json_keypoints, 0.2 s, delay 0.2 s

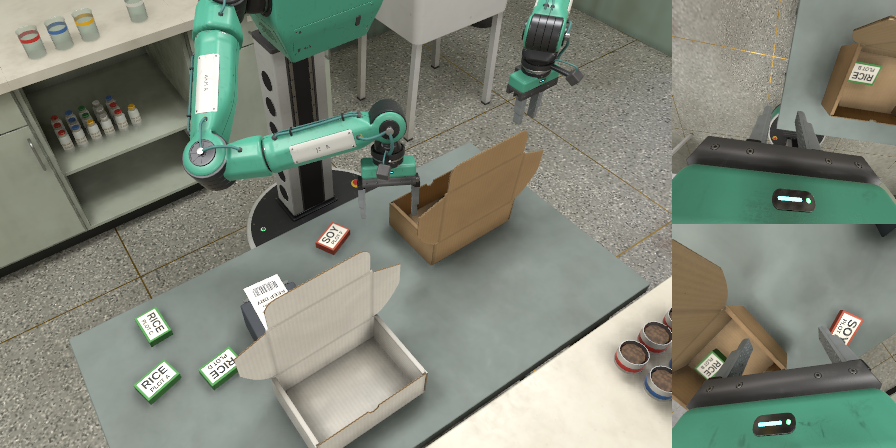R 603 -164 119, 22 -12 -97, -52 -86 -1, 99. L 588 239 184, 1 -1 -100, -1 -100 1, 35. Base. Camera 1300 -702 1048, -58 34 -74, 54 84 -5
{"right": {"points": [576.9, -149.6, 235.1, 634.0, -113.3, 119.5, 572.6, -215.0, 118.3]}, "left": {"points": [587.5, 240.0, 303.8, 588.1, 211.9, 184.0, 588.5, 266.7, 183.7]}, "base": [0.0, 0.0, 0.000]}

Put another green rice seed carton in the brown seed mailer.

{"right": {"points": [561.7, -244.2, 235.4, 623.9, -219.3, 119.5, 544.8, -308.0, 118.9]}, "left": {"points": [587.4, 239.8, 303.8, 588.1, 211.9, 183.9, 588.4, 266.7, 183.7]}, "base": [0.0, -0.1, 0.000]}
